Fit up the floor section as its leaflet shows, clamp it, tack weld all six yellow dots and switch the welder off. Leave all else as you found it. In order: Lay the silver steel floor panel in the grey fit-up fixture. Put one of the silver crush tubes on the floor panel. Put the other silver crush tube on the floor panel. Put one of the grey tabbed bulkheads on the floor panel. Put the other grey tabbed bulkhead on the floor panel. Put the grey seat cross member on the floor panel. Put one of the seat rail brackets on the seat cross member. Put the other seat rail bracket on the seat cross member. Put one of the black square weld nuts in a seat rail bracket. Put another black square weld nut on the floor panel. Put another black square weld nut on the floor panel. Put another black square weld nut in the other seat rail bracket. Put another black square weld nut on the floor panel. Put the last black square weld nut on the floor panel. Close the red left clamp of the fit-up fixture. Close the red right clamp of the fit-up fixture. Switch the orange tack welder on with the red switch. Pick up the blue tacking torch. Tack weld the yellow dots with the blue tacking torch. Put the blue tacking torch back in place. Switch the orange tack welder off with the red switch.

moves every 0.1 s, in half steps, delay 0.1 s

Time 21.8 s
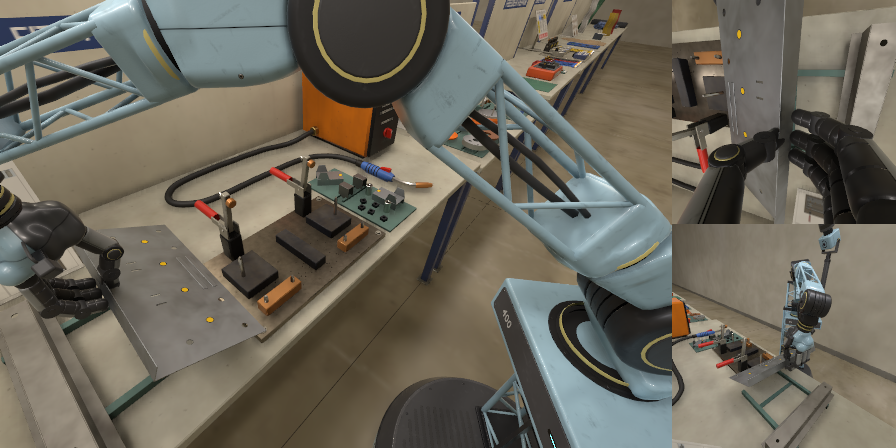C540 R411604331518597519433526431004t500490675i530518677m500518677r470518677e510505326

R577456442503518497500
R579454441503516497500
R581454446502520495500
R584454454504524494500t500525485i500491498m500489497r500490497
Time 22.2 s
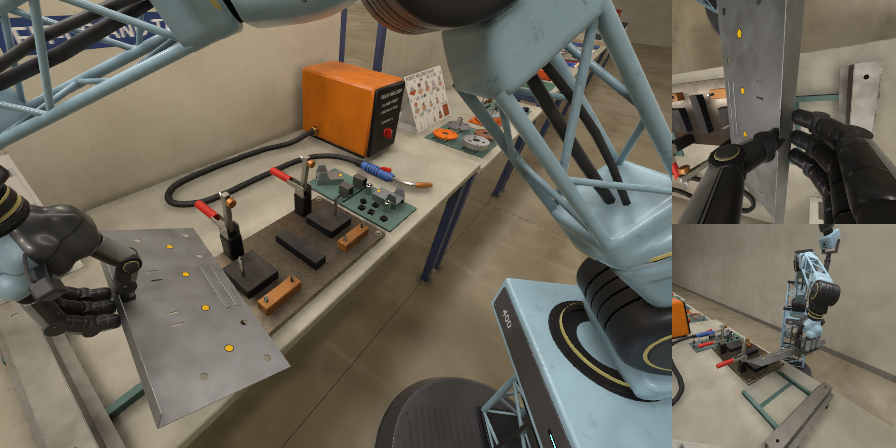C540 R426597319519597517425525439004t500490675i530518677m500518677r470518677e523490322

R585456475504530494500e561446499
R581460499502534495500e559452509
R571468527502536495500e552462514
R559478548503538492500e541474514
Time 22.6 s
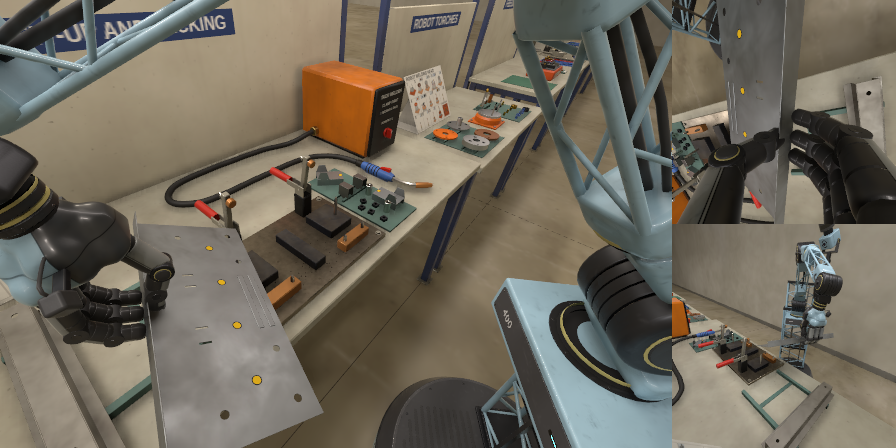C540 R443590316522597512413525457004t500490675i530518677m500518677r470517677e535480323

R546484565503538492500e533480520
R538488580502538495500e524486524
R533490588502538495500e521490528
R532494591502538495500e516496530
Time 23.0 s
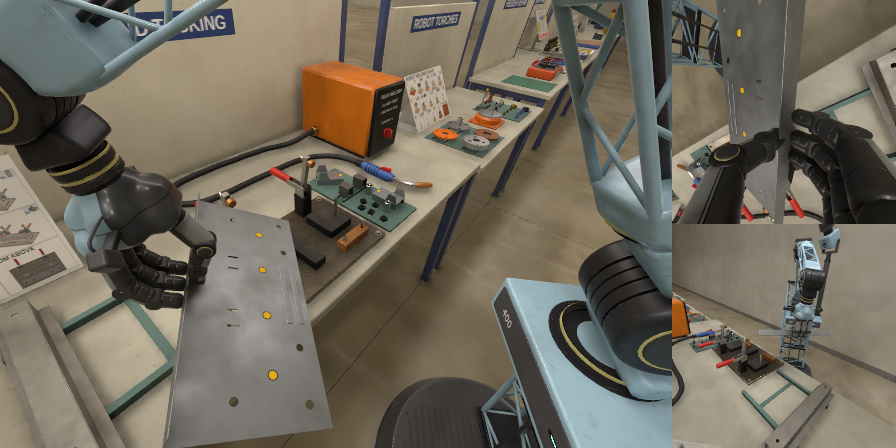C540 R452588329524597506405525481004t500490675i530518677m500518677r470517677e542475328

R529494594501538493500e513498529
R529492594502538495500e511498530
R531492594501538493500e511500530
R530492592499538494500e509502531
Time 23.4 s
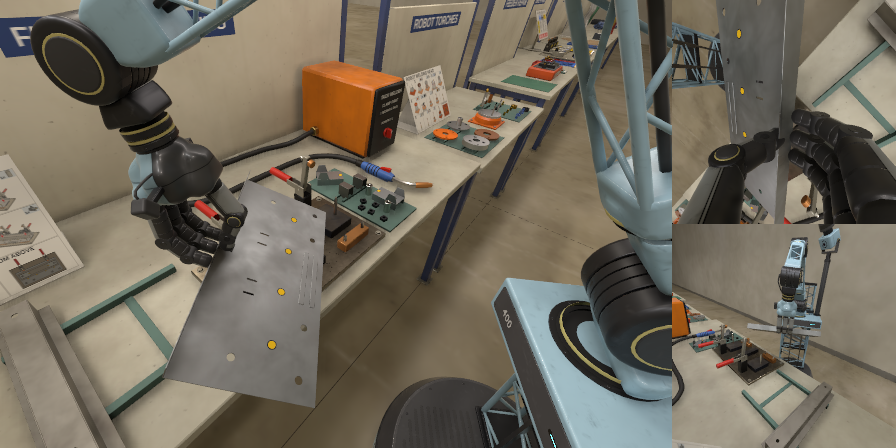C540 R458588348525597500403525507004t500490675i530518677m500518677r470517677e546474334

R531494594499538494500t500526484m500490497r500491498e509504529
R531494594499538494500e507504530
R531494594499538494500e506506532
R529494594499538494500e505506535
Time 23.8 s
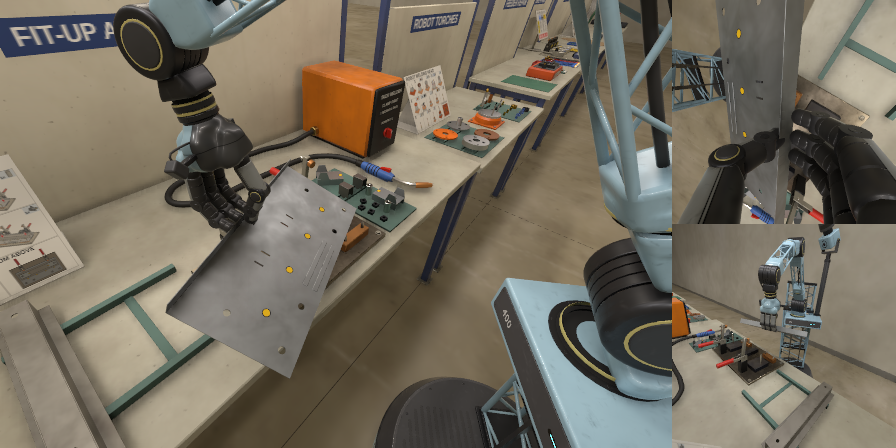C540 R464588366524597492409525532004t500490675i530518677m500518677r470518678e548474340

R530502596498536495500e501510537
R528512597498532495500e496516539
R524524597498528495500e488524542
R517532591498522495500e483528545
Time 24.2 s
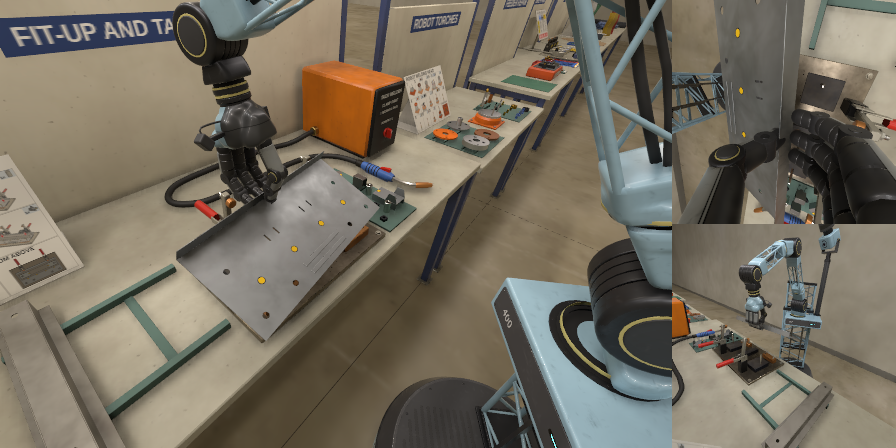C540 R470591386522597486419526553004t500491675i530518677m500518677r470518678e548477348

R513542584498516495500e477532546
R508550577498510495500e475536546
R503556571498506496500e472540545
R501556565498504496500e474542545
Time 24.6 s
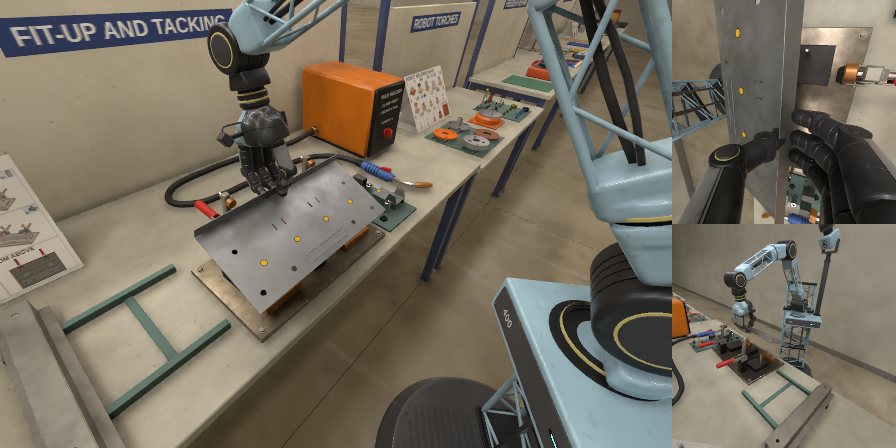C540 R472601403521597484426526561004t500491675i530518677m500518677r470518678e543484357

R496550559498504496500e472544541
R488542547e472544535
R484534533e473538527
R483524521e479532521
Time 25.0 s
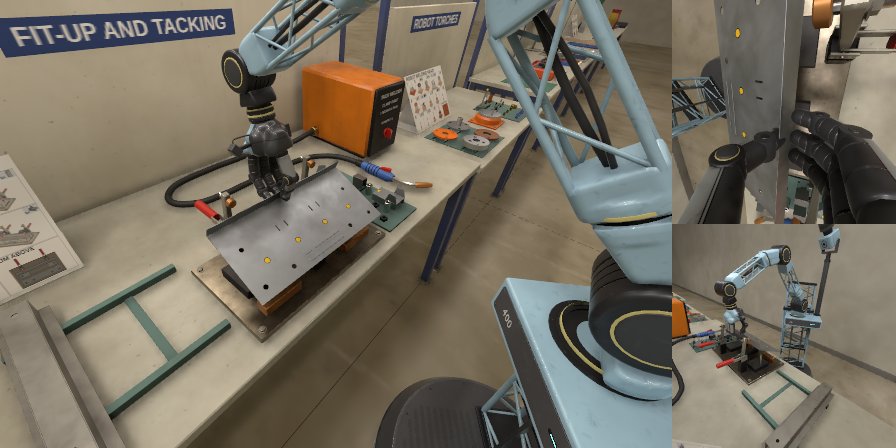C540 R470612414520597484427526563004t500491675i530518677m500518677r470518678e538492364

R488512512t500526483i500492498e486522513
R494502505e492514506
Re496504502
hold
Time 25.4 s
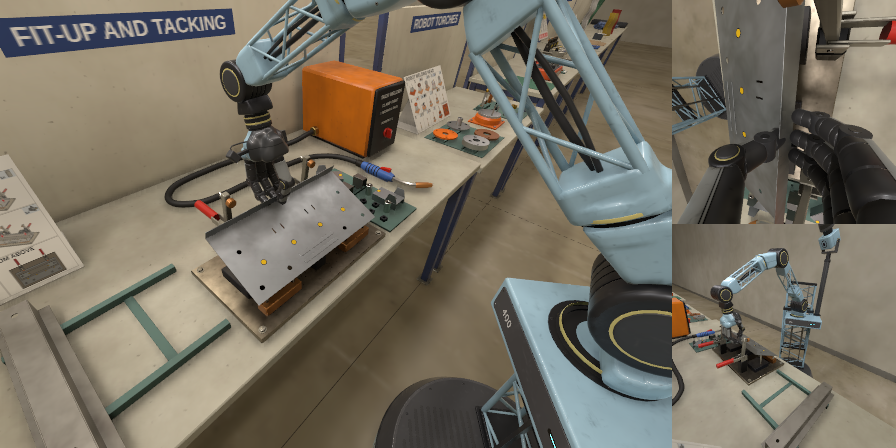C540 R468615416520597484427525563004t500491675i530518677m500518677r470518678e536494366

hold
hold
R500492500494500496500
R500494500
R499506498494500496500
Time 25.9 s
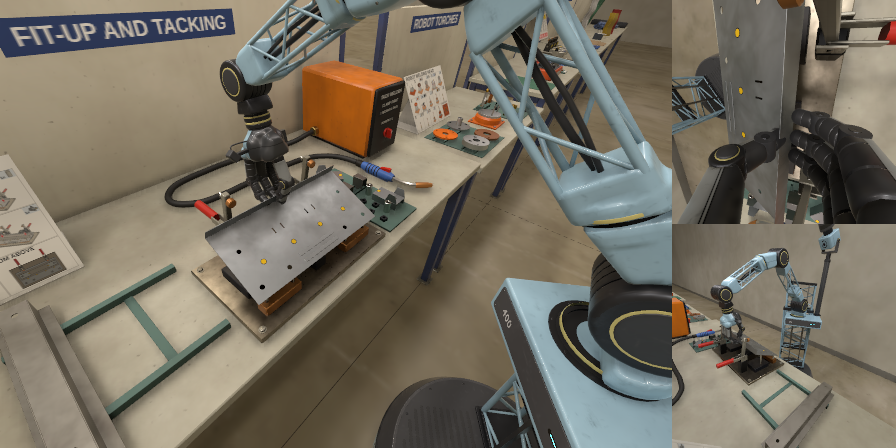C540 R468615416520597483427526563004t500491675i530518677m500518677r470518678e536494366

R498514496495498498500
R498512496
R500504500
R500502500495500494500
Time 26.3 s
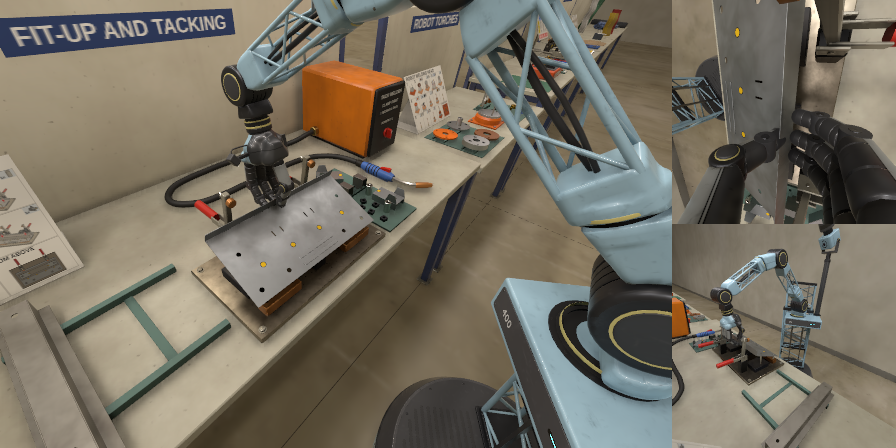C540 R468618416519597483426526562004t500491675i530518677m500518677r470518678e535495367

R500506500492500493500
R497514503488500488500
R495518504486500484500
R494526505482500480500
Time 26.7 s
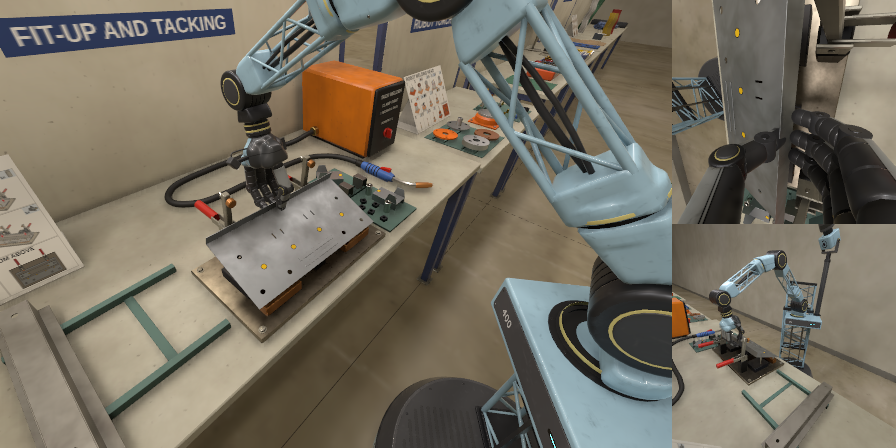C540 R468621416523595479427531561004t500491675i530518677m500518677r470518678e532501371

R492532506481500478500
R493540508477500473500
R492548506474500470500
R492546506474500470500t500526482r500490497
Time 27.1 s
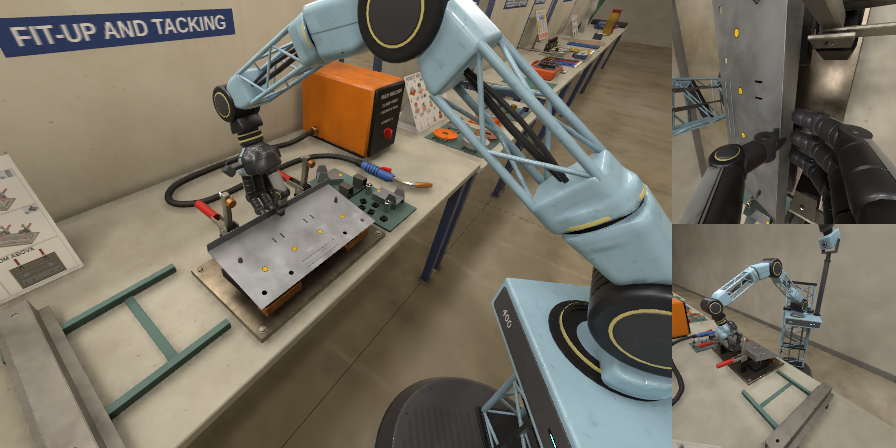C540 R466629417536588468432548556004t500491675i530519677m500518678r470518678e522519378

R494540505477500473500
R496528502486502482500
R500520500491502491500
R500514500
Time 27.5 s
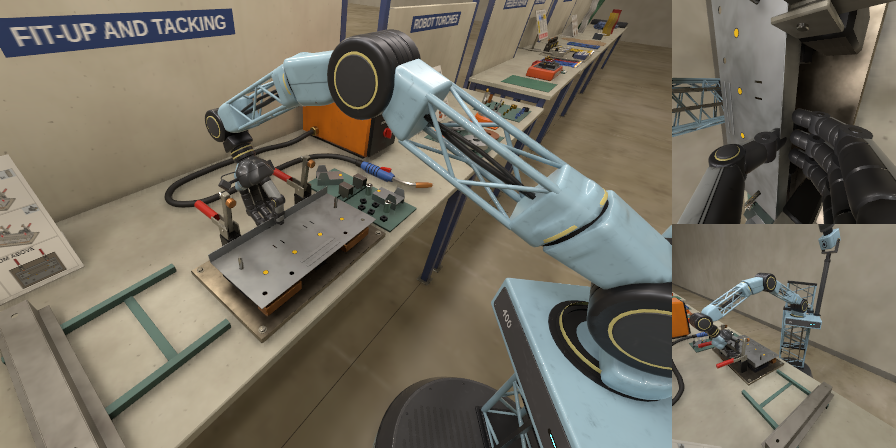C540 R465637418546578459440562550003t500492674i530518677m500518678r470518678e517535383

R500516500
R500514500
R500510500
R500502500
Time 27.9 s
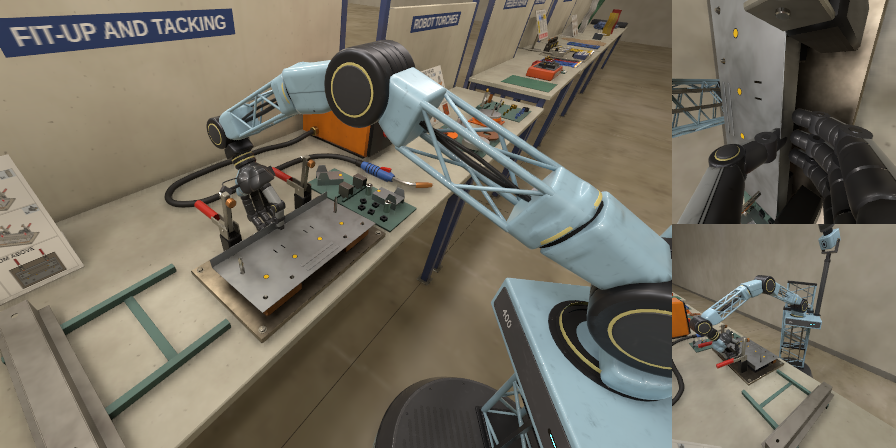C540 R465641418546579459440562550003t500492674i530519677m500519678r470518678e516537384

R500498500496500495500
hold
hold
hold
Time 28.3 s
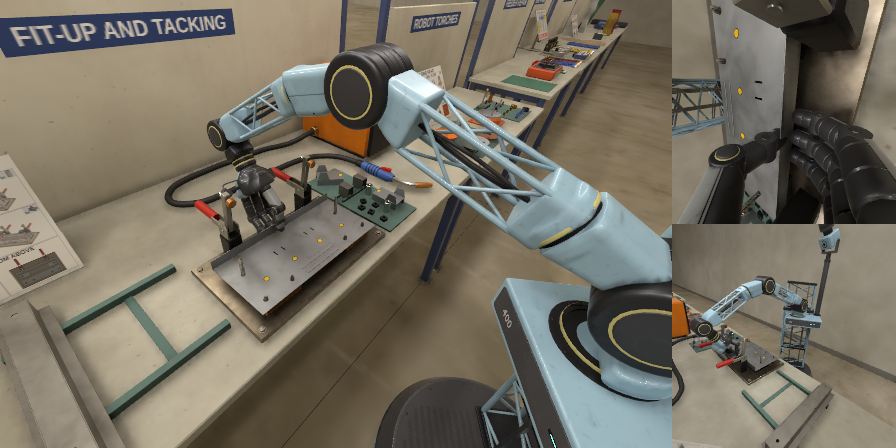C540 R465642418546578459440562550003t500492674i530519677m500519678r470518678e516537384

R501498497500500500500t500514493i500496499m500495499r500495499
Rt500499500i500499500m500499500r500499500
Ri500501500m500501500r500501500
hold
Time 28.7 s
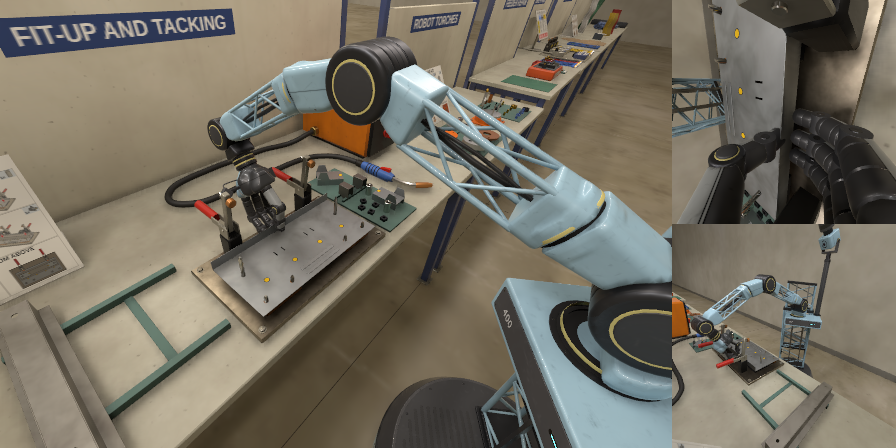C540 R465642418545580460439561551007t500489675i530520678m500520678r470519678e516536383

Rt500501499i500501500m500501500r500501500
R502500499t500500499i500501500m500501500r500501500
Rt500496499i500505500m500505500r500505500
Rt500486500i500510500m500510500r500510500
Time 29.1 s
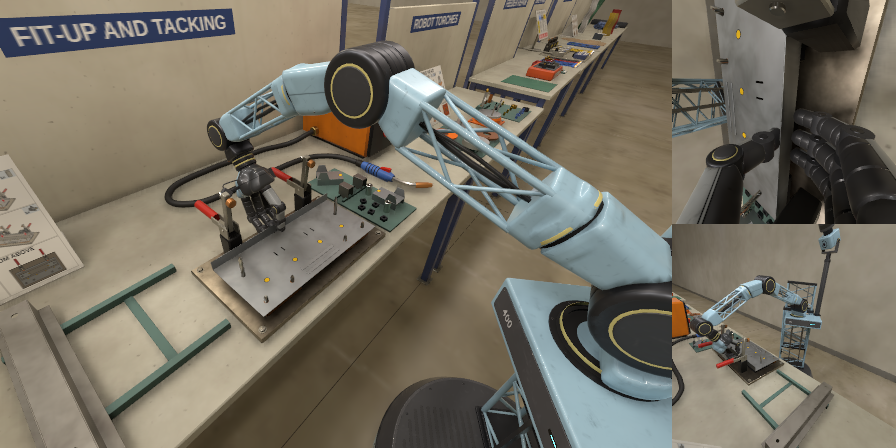C540 R466642418546579459440562550011t500488675i530522678m500522678r470522678e516537384

Rt500478500i500513500m500513500r500513500
Rt500481501i500512500m500512500r500512500
Rt500485501i500511500m500511500r500510500
Rt500488501i500510500m500510500r500510500
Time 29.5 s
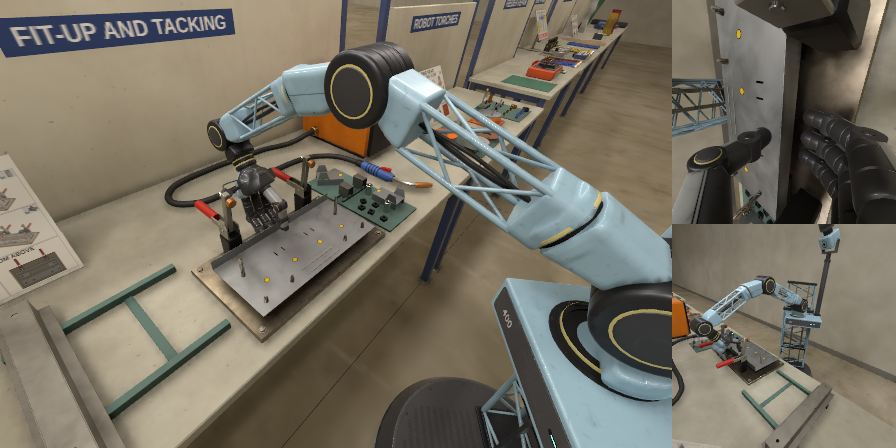C540 R466642418546578459440562550046t500467675i530536678m500536678r470536678e516537384

Rt500488500i500511500m500510500r500511500
Rt500489500i500510500m500510500r500510500
Ri500506500m500506500r500506500
Ri500502500m500502500r500501500
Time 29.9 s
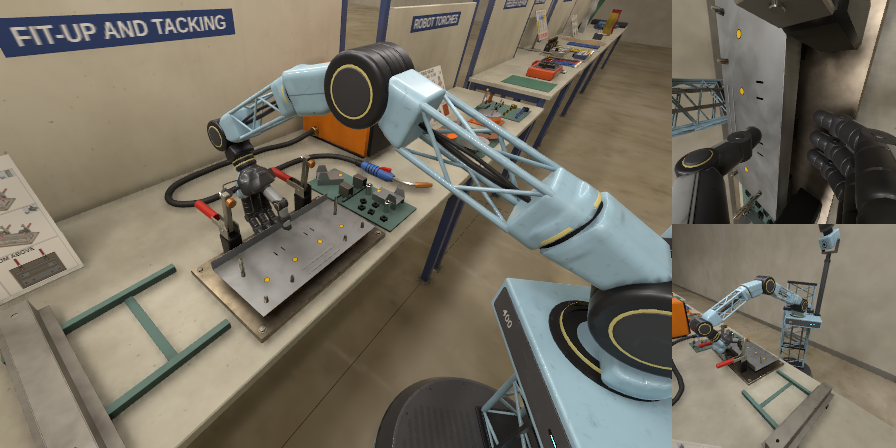C540 R466642418546578459440562550069t500455676i530548678m500547678r470547678e516537384

R500498500i500499500m500499500r500499500
R500496500i500498500m500498500r500498500
R500486500i500497500m500497500r500498500
R500470500r500498500
R502448499
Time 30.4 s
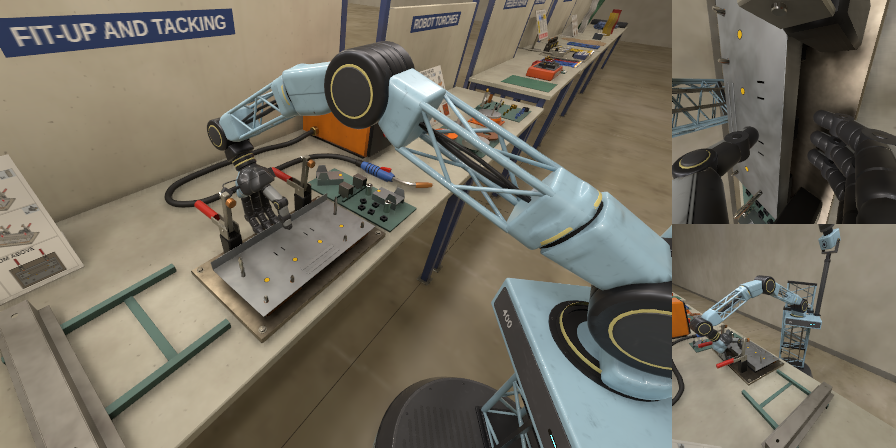C540 R466640418546578459440562550069t500454676i530546678m500546678r470546678e516536383

R505430498
R515410495499500503500
R528390494498498505500
R541374493499498507500
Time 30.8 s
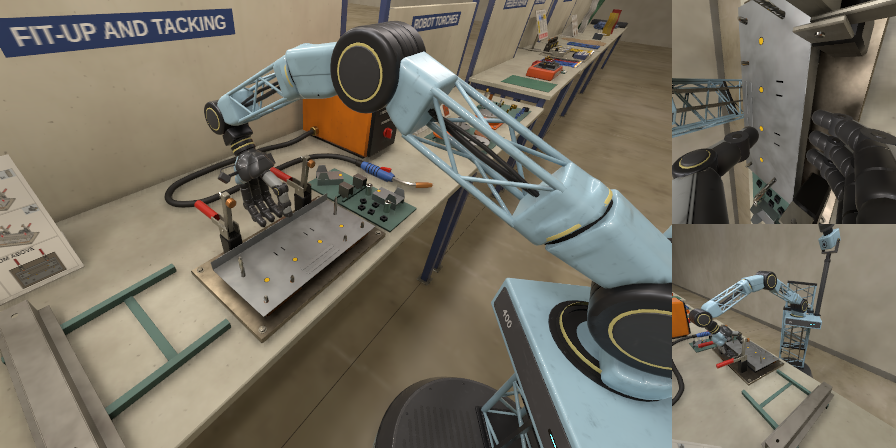C540 R468625417545579459439561550068t500454676i530545678m500545678r470545678e522523381

R544370491499498507500
R550374493500498509500
R560382502500496511500
R581402514502494519500
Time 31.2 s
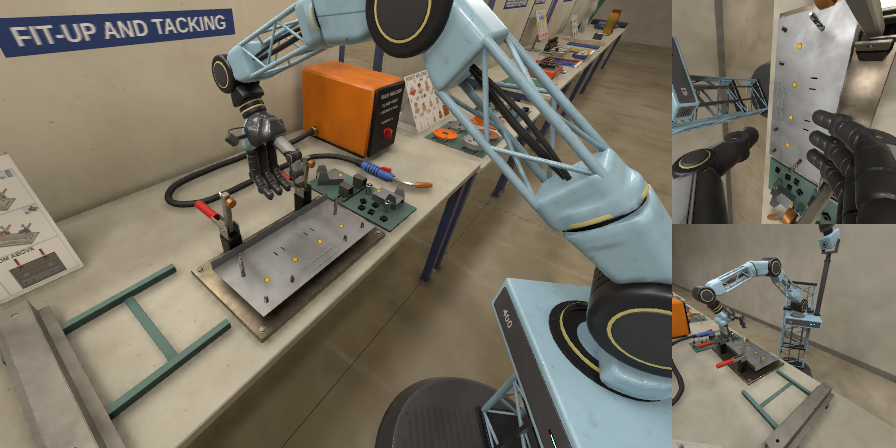C540 R477600416541582460434557549068t500454676i530545678m500545678r470545678e535501375

R599432530502490525500
R613460542503488531500
R619482550505486535500
R623492555509484535500
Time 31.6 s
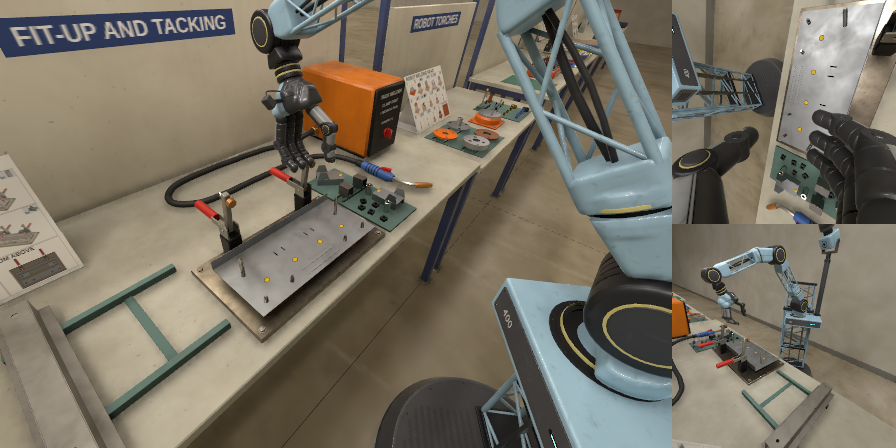C540 R497588423527589464421542545068t500454676i530545678m500545678r470545678e556483370

R626496556514482531500
R626498556518482529500
R626504556520482526500
R619518556521482523500
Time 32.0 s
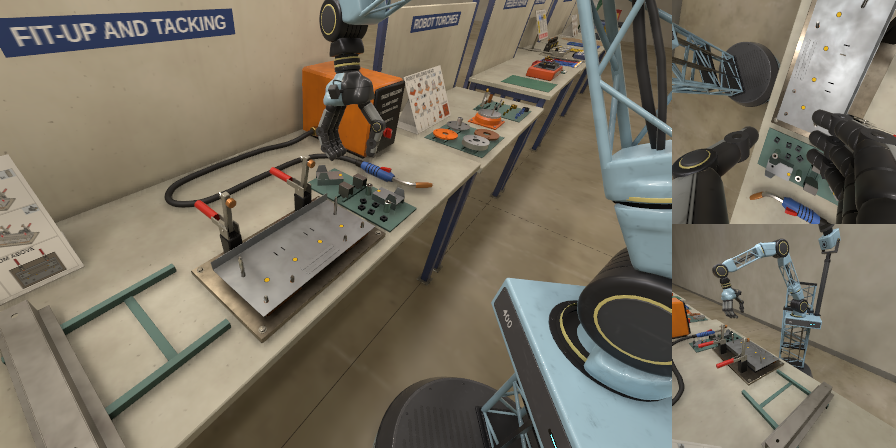C540 R522588434510596475409519537068t500454676i530545678m500545678r470545678e576471365

R605548554521484521500
R585578552519486518500
R561604547516488512500
R540618541514490507500
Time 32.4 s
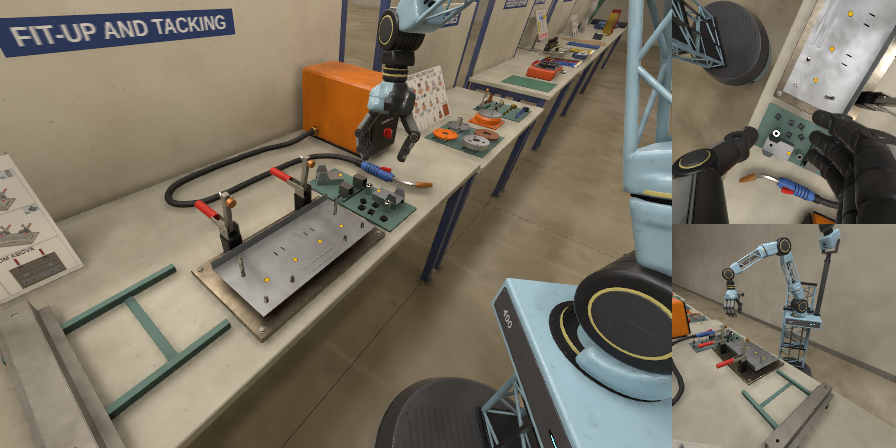C540 R541599445498599489404501528068t500453676i530545678m500545678r470545678e585470366

R531626539513492505500
R529624535512494503500
R526616534512494503500
R520598526512494503500
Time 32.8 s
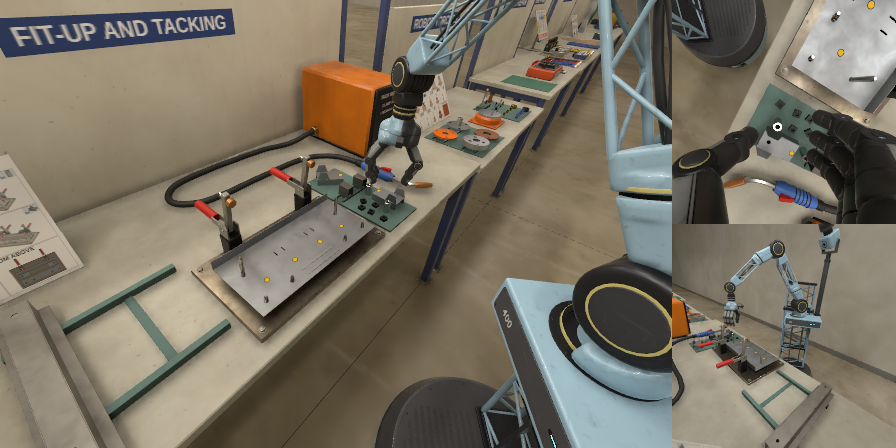C540 R548624453495600496403496522068t500453676i530545678m500545678r470545678e583477379

R513572520
R508544512505498502500
R501520506
hold
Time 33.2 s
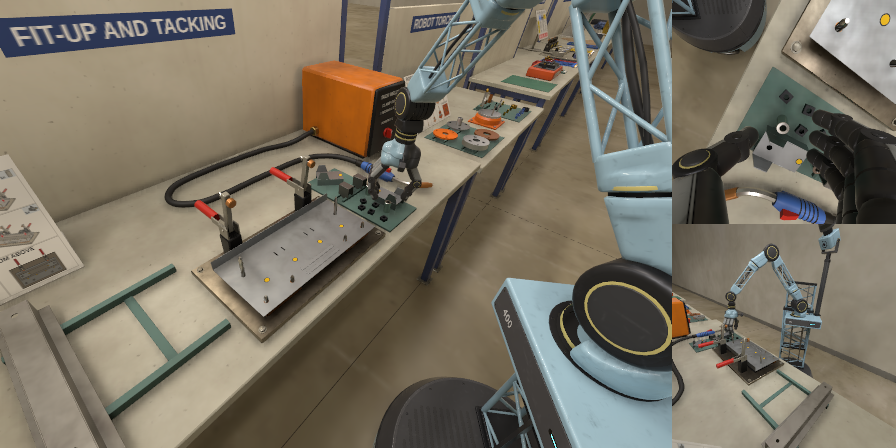C540 R551637458493600501402493519068t500453676i530545678m500545678r470545678e583482386

R499500498
hold
hold
hold
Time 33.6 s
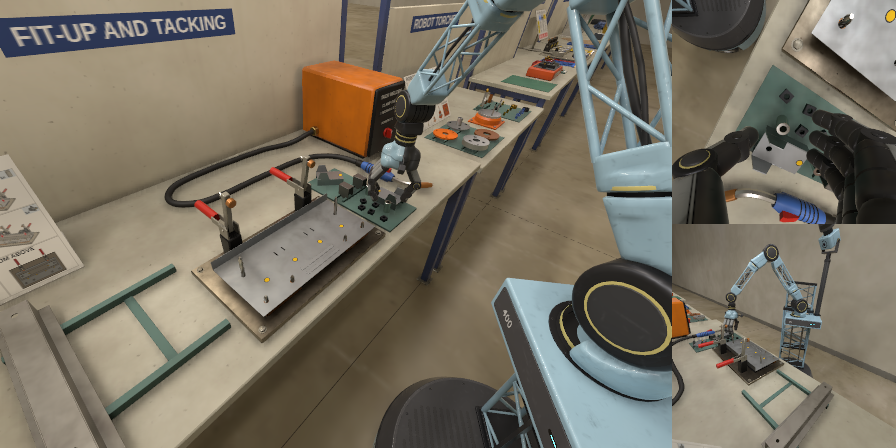C540 R551637457493600501402493519068t500453676i530545678m500545678r470545678e583482385

R498516501t500503500i500497500m500497500r500497500
R496532502500498500500t500506500i500494500m500494500r500494500
R496540502t500509500i500491500m500491500r500491500
R499536503t500511500i500489500m500489500r500489500
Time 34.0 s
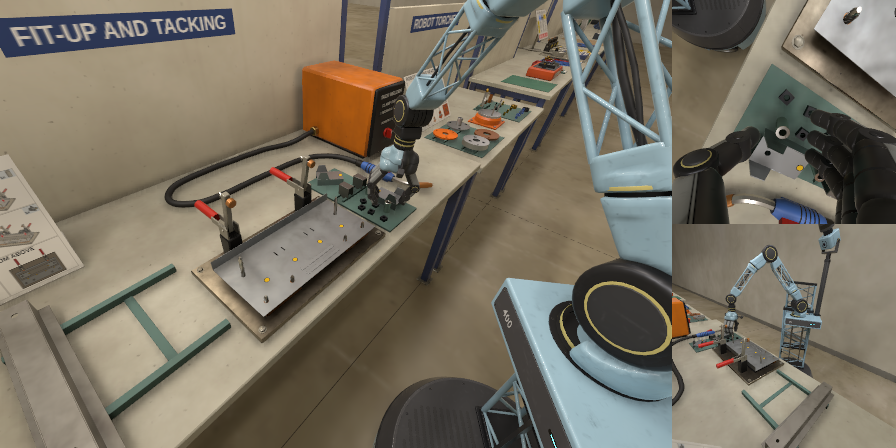C540 R550642458493600501402493519058t500458676i530540678m500539678r470539678e582485389

R502526499t500512500i500489500m500489500r500489500
R500516500t500512500i500488500m500488500r500488500
R499508498t500512500i500489500m500489500r500489500
R500502500t500512500i500489500m500488500r500488500
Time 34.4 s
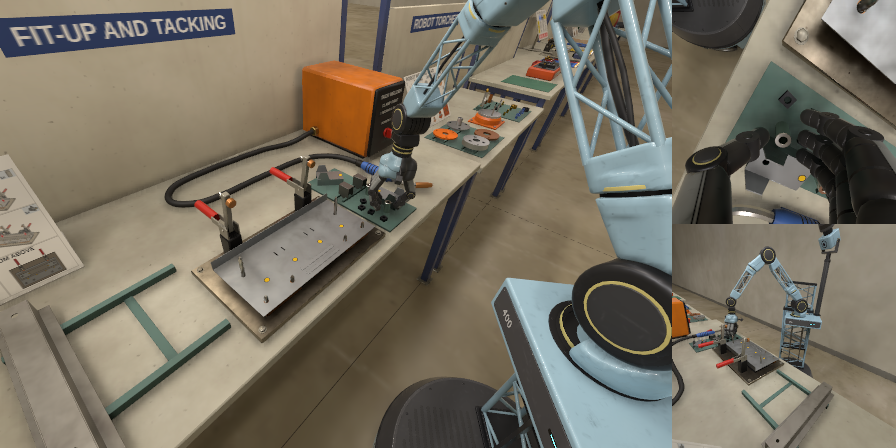C540 R550646458493600501402493519031t500472676i530526678m500526678r470526678e581487391

Rt500502500i500499500m500499500r500499500
Rt500504499i500498499m500498499r500498499
Rt500508498i500496499m500496499r500495499
Rt500512496i500493498m500492498r500492498
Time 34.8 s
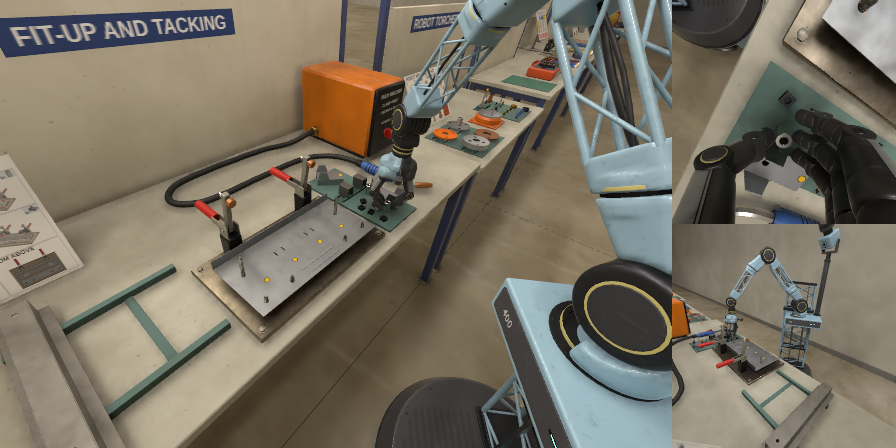C540 R550646458493600501402493519019t500478675i530521677m500520678r470520678e581487391

Ri500494499
Rt500508497i500496499m500492498
Rm500490498
Ri500498500m500490497r500499500
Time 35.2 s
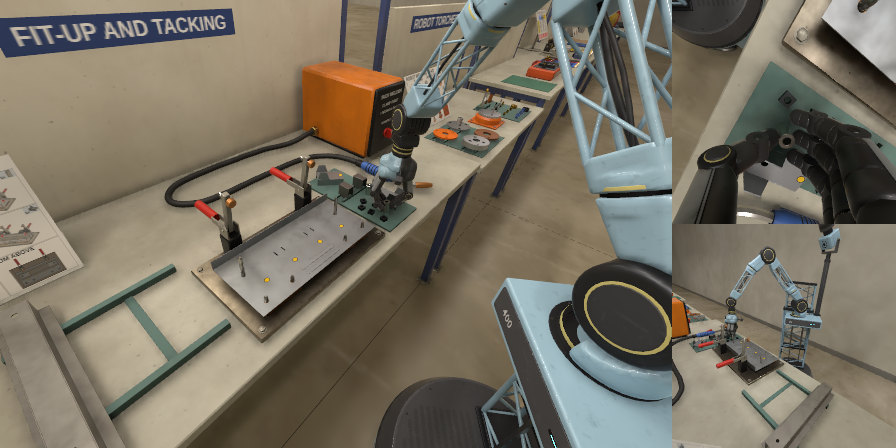C540 R550646458493600501402493518016t500482674i530515676m500521678r470515676e581487391

Rt500505499i500499501r500500501
R500490500t500504499i500501501m500491497r500501501
R500472500i500501500
R495446498500496500500r500498500
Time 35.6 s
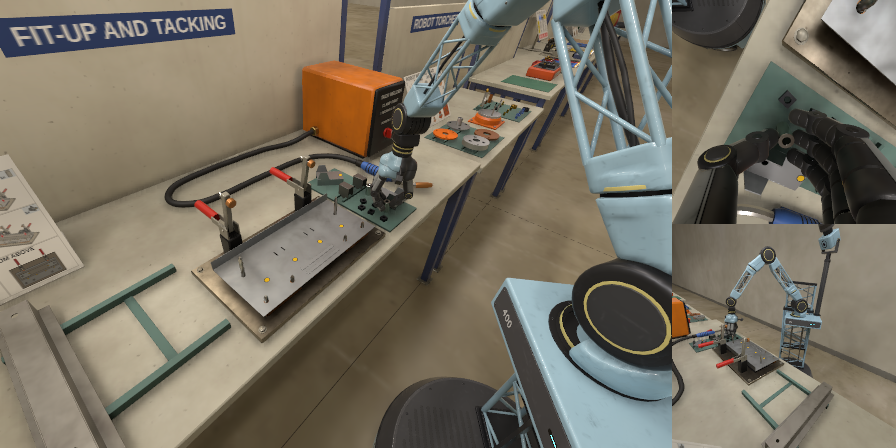C540 R550644458493600501402493519016t500481675i530515677m500520678r470516677e582485390

R487418495500492500500t500502499i500501500m500493498r500499500
R467410486500478500500t500503499
R440418474500460500500t500505499i500500501m500492498r500499500
R416438463500444500500t500507498i500499500
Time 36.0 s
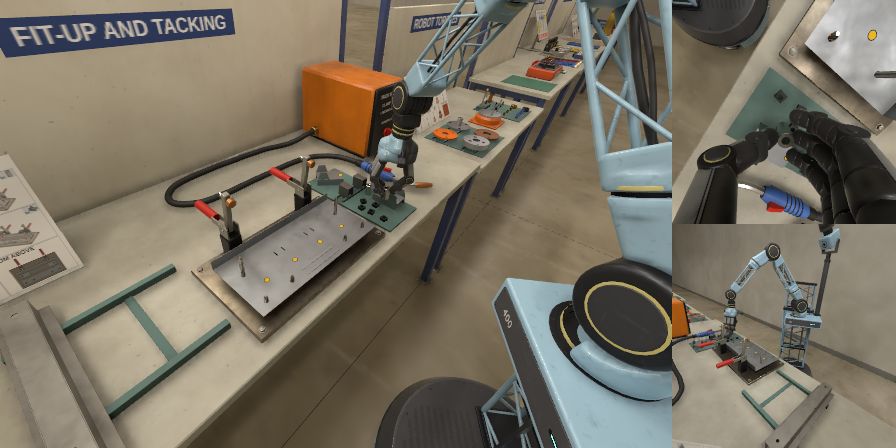C540 R544628455493600501400493504016t500480675i530516677m500520678r470514677e584478380

R403456460500434500500t500508497i500498499m500491497r500498499
R400468457498432501500t500508497i500498499m500490497
R400474457497432499500t500508497i500498499r500498499
R401474459498432501500t500508497m500489496
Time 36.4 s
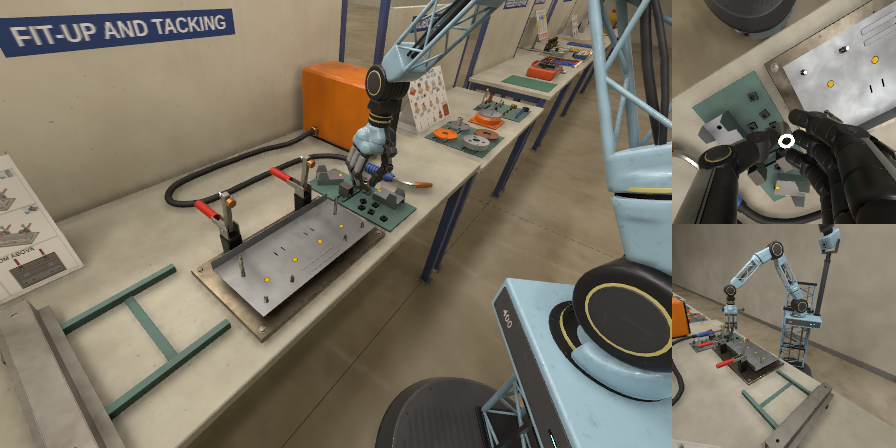C540 R524620447494600497409493458015t500482675i530514676m500520679r470513676e581477377

R403476460498434501500
R421488465499446503500t500508497i500499500
R445506474500462500500
R469512485501480502500
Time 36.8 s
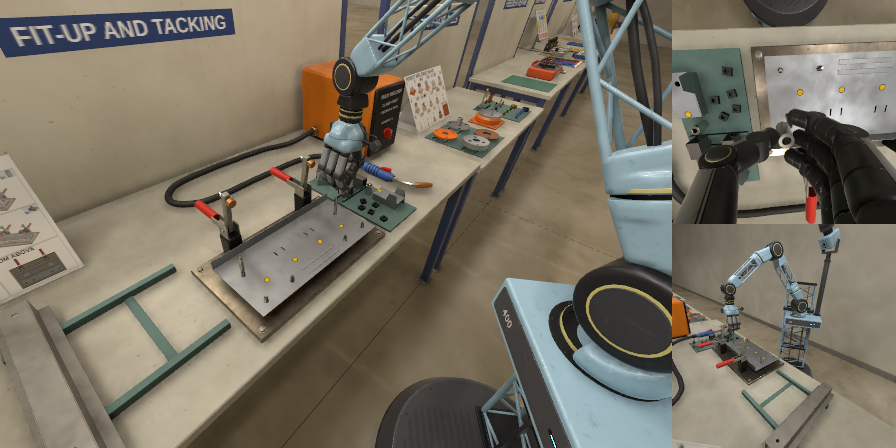C540 R508618440496600495432493427015t500482675i530513676m500520679r470512676e576479378

R487508495500492500500
R497502499
hold
hold
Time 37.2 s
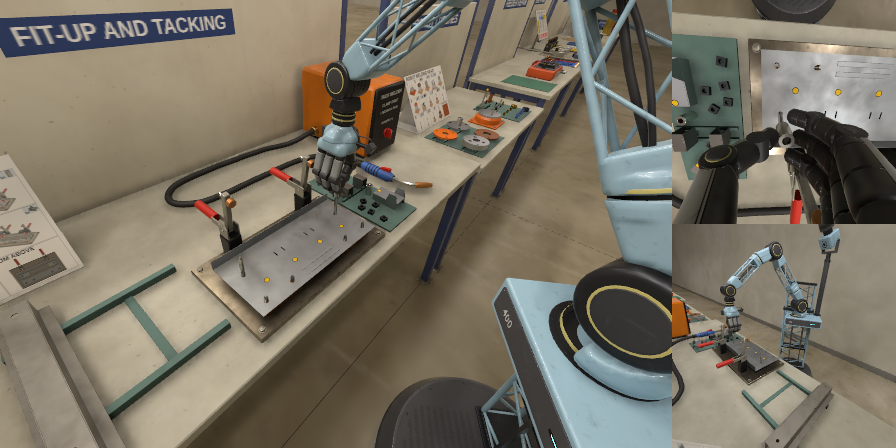C540 R506619439496600495435493425015t500482675i530512676m500520679r470512676e575480379

hold
R503500501496500506500
R504504505493500508500
R506506508491500509500
R503506507491500509500
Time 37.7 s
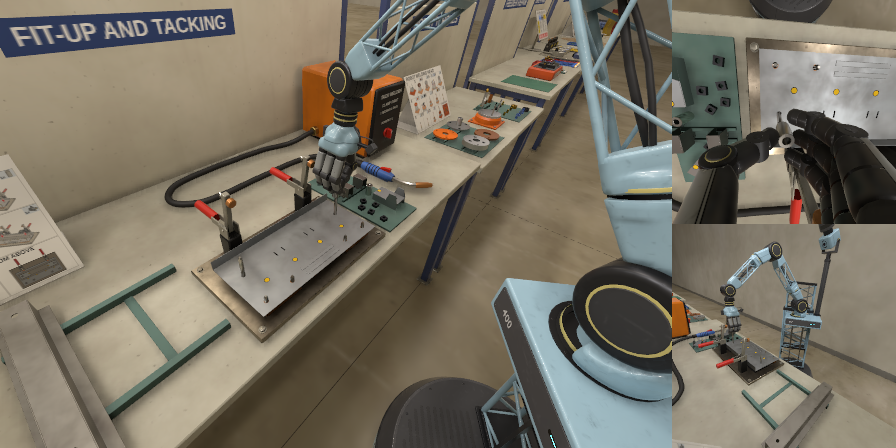C540 R507619439493599492435489425015t500482675i530512676m500520679r470512676e578481382

R503510501
R503516501
R500526500
R500534500
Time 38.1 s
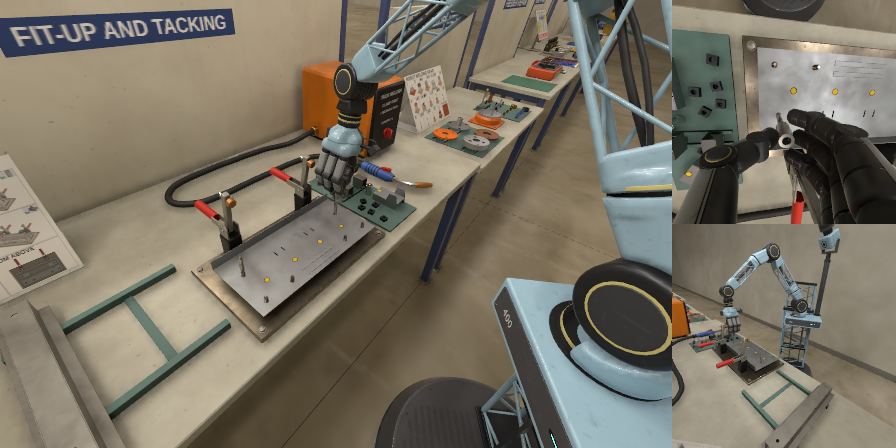C540 R507622440490599488435484425015t500482675i530512676m500520679r470512676e579483385

R502542499
R501546497m500488496r500499500
R500544500
R500538500
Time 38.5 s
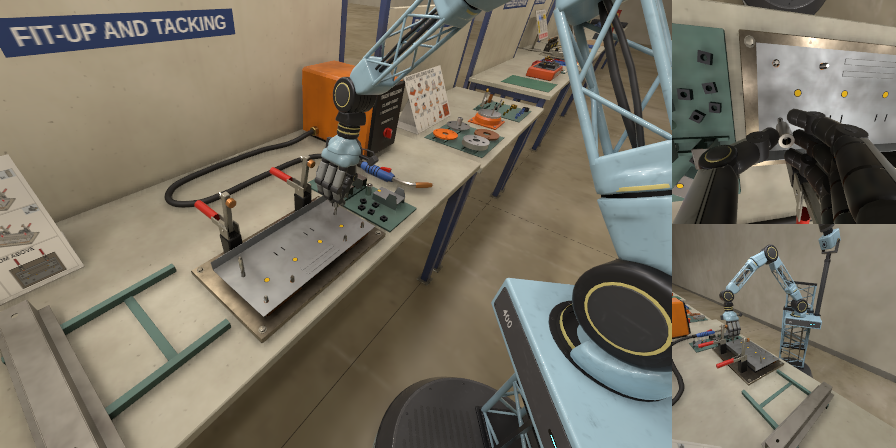C540 R507631440490599488435484425015t500482675i530512676m500520679r470512676e577486389

R499530498
R499520498
hold
hold
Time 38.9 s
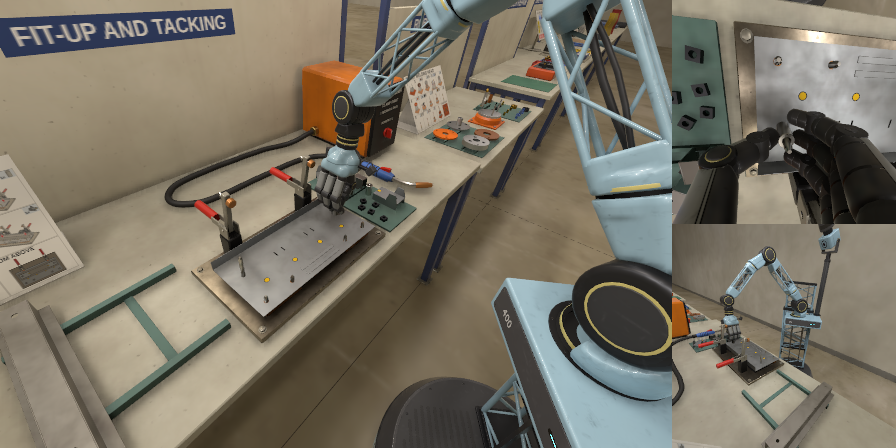C540 R507636440490599488435484425015t500482675i530512676m500520679r470511676e575489391

hold
R500500500t500504499m500493498
Rt500501500m500499500
Rt500499500i500501500m500501500r500501500
hold
Rt500499500i500502500m500501500r500502500
Rt500498500i500502500r500502500
